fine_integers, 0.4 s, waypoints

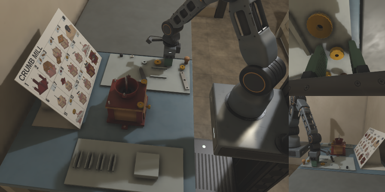R 375 -263 25, 0 0 -100, 0 -100 0, 42. Base. Camera 399 614 782, 7 -64 -77, -99 -12 2
37530,-26283,2517,31376,63,-8,4241,0,0,0

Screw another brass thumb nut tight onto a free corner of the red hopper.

37451,-26296,2524,31422,66,-34,241,-6,0,-2
